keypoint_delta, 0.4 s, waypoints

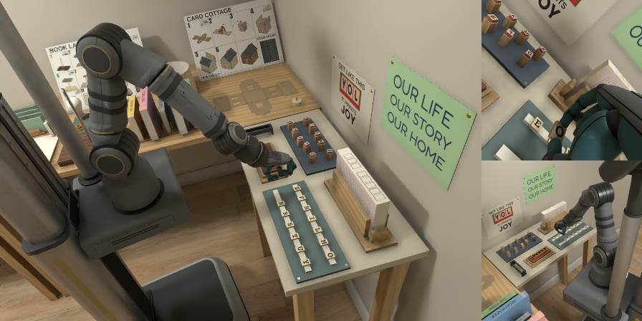R 17 631 637, 5 100 1, 98 -5 21, 8, tips 14 24 91, 15 52 91, 5 37 54. Base. Camera 713, -10 65 75, 99 15 0

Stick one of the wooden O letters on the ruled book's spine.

R583425490508500501493501498t500504498i500495498m500501499
